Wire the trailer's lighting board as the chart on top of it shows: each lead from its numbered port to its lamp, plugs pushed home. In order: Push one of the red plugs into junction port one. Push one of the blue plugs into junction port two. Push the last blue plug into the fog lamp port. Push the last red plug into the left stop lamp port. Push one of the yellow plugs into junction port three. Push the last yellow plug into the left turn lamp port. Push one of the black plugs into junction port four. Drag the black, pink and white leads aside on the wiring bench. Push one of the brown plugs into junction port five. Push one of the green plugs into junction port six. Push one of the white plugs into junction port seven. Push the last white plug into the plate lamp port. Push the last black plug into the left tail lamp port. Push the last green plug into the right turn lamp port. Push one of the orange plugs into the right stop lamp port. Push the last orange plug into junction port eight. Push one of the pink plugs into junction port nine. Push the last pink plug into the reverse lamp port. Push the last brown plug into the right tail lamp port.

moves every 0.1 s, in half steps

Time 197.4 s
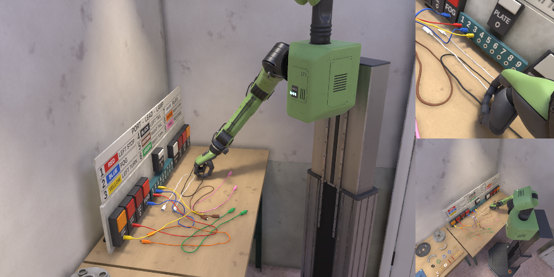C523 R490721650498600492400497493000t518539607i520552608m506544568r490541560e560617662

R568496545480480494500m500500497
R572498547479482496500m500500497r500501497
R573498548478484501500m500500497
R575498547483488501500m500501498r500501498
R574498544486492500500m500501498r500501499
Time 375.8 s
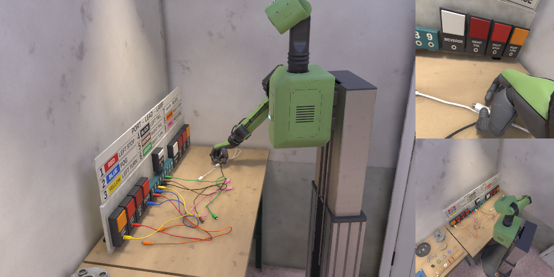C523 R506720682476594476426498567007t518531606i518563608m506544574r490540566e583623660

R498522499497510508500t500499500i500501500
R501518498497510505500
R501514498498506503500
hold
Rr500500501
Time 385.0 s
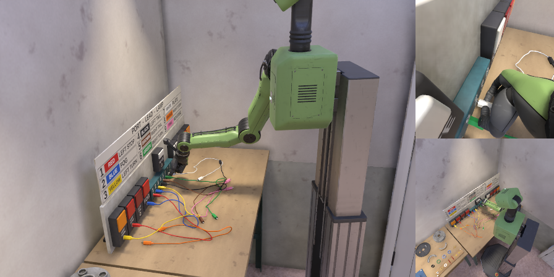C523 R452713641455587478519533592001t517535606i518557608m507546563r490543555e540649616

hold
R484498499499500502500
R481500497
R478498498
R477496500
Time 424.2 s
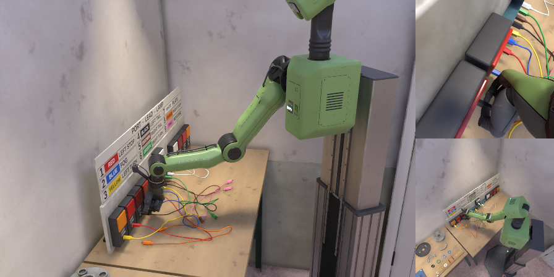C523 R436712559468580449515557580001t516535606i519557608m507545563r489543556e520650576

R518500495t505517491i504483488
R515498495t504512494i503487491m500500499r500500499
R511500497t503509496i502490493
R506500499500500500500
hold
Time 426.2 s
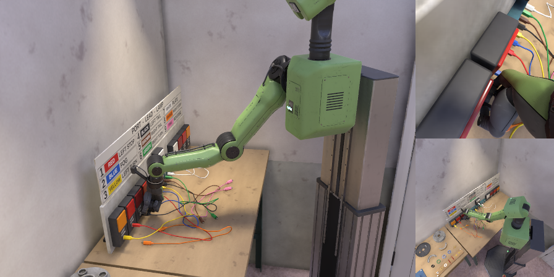C523 R435712559470581449514557581001t518535606i519557608m507545563r489543556e518649576

Rt503521487i504480484
hold
R493498500
R491498499
R487498499
R484498499
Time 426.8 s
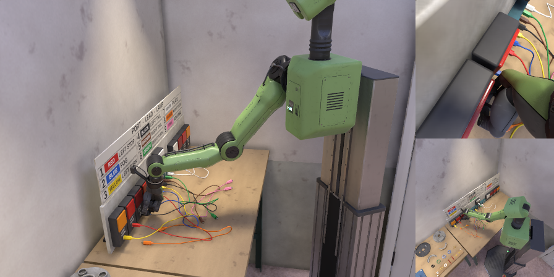C523 R434712559470581449514557581001t517535606i519557608m507545563r489543556e517648576

R481496500
hold
hold
hold
R483496501
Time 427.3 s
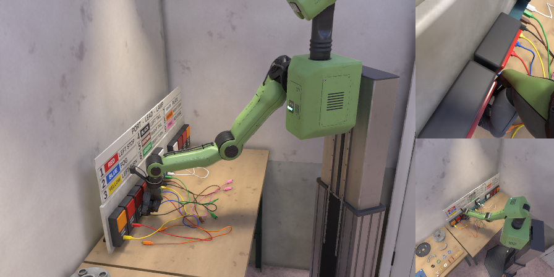C523 R434713559471581449514557581001t516535606i518557608m507545563r489543556e517647576

R480494502
R477492500
R475492498
R479494499
R478492498i505480486
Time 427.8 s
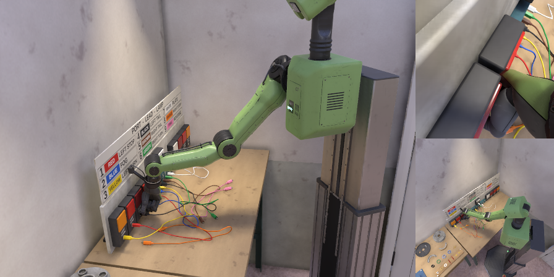C523 R433712560471581449514556581001t516535606i518557608m507545563r489543556e515646575

R477494500
R477494500500498504500
hold
R479494499
hold
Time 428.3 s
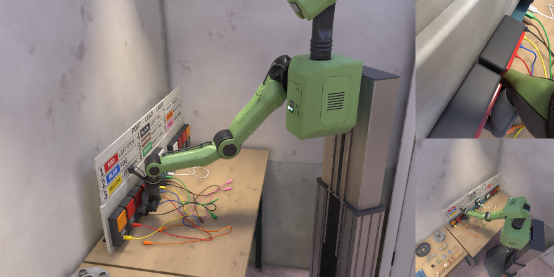C523 R432712560470581449514557581001t515535606i518557608m507545563r489543556e515646575

Rt504516490i504484489
R489496498499500502500t501506497i501494497
R498500499500500500500t500499500i500501500
Rt500498500i500502500
R501500498t500496500i500503500
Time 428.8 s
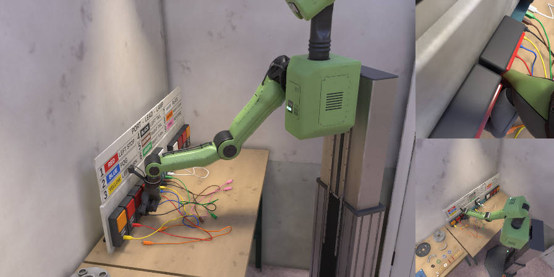C523 R432712560470581449514557581003t515534606i518559608m507545563r489543556e516647576

R510488504t500495500i499504500
R520474513503500499500t501493500i499508499m500499505r500498504
R533456526506500499500t502496500m500498507r501497506
R546444536507498500500i500504500m500498507r501497507
R556448547510492511500m500500506r500499506
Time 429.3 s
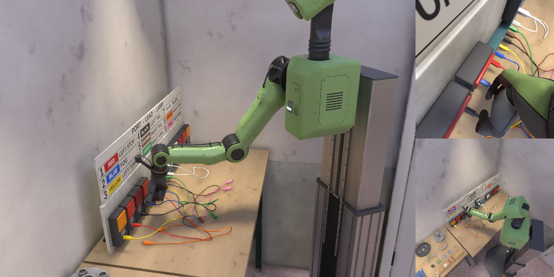C523 R441702566470583453512553584012t517527606i517567608m507543570r490540562e523653581

R562458555513482525500m500500505r500500504
R572476566517468537500
R579490573522456544500r500500501
R580500572525448544500r500500501
R581502567527444540500
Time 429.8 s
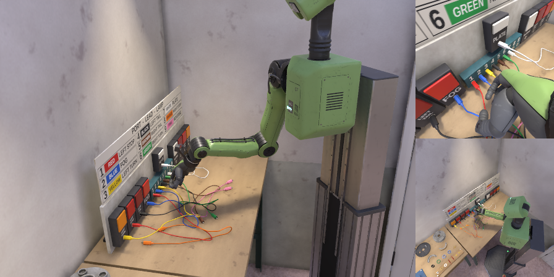C523 R460697585458578455464531588012t517527606i518567608m507543574r490540566e556661607

R576504559529442532500
R570504554528442523500
R559504542525450516500
R545504530520460510500
R527502517511476505500
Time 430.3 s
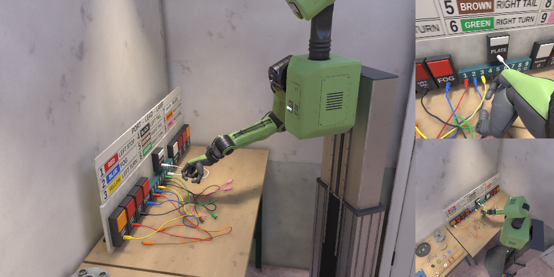C523 R477698598465582455425504566012t517527606i518567608m507543574r490540566e577645635

hold
hold
R499502497500500500500
R500502500
hold
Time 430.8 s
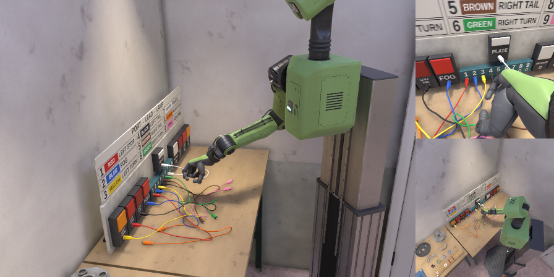C523 R477698598466582455423503564012t517527606i518567608m507543574r490540566e577644637

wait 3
R503498499
hold
hold
R500500500
hold
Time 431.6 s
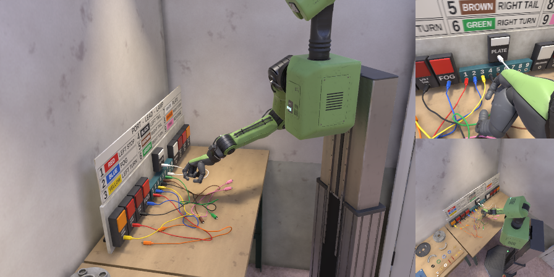C523 R477698598466582455423504564012t517527606i518567608m507543574r490540566e577643638

B500500502
B498500510
B496500523
B493500537
R499500497 B491500549
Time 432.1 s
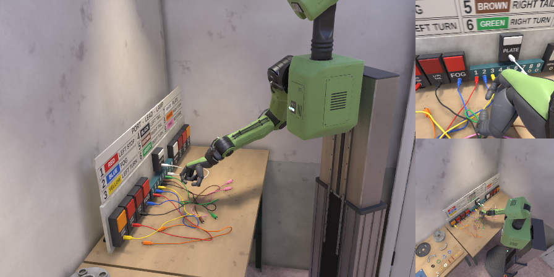C523 R475698588470582452418504558012t517527606i518567608m507543574r490540566e573643637

B490499559
R499500497 B489499566
B488499570
B487499573
R503498499 B487499573
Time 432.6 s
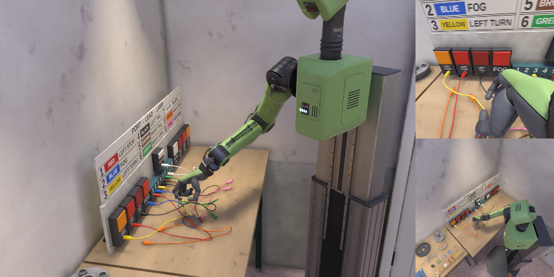C523 R474698557483582446406504535012t517527606i518567608m507543574r490540566e557644629

B487499571
R500500500 B488499565
B490499557
B492500547
B494500536
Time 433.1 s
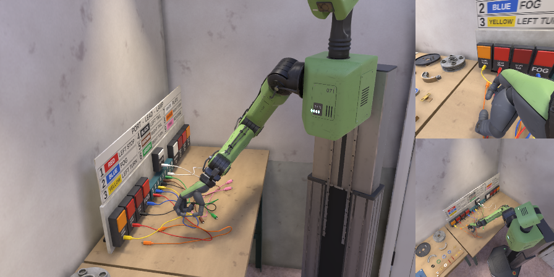C523 R480698531495582444401504513012t517527606i518567608m507543574r490540566e543644619

R501500503 B496500524
B498500511
hold
R499500502
hold
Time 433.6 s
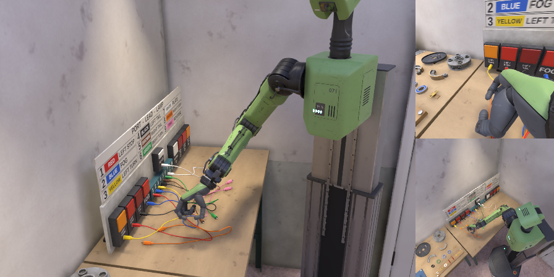C523 R481698528497582443401504510012t517527606i518567608m507543574r490540566e541643618

hold
hold
R508504521506484506500
R515510545513464513500
R520516567519448514500
R524522581524438515500
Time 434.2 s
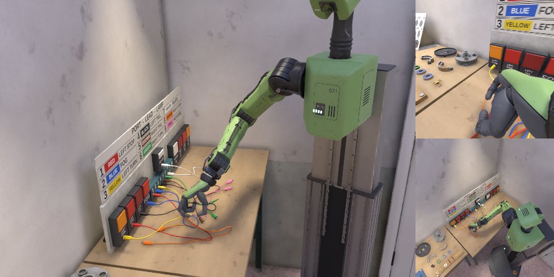C523 R483701537504587451401496486012t517527606i518567608m507543574r490540566e536632626

R528526591526432511500
R532530596525434506500
R534538599519448500500
R534542599512466496500
R531542586508486495500
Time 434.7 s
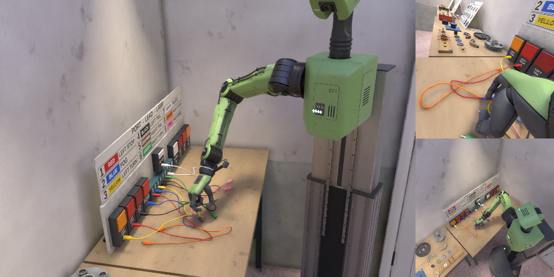C523 R492711565519595475422500438012t517527606i518567608m507543574r490540566e526611634

R524538567502500497500
R518522542500504496500
R512506519500502493500
R507500504
R502500501
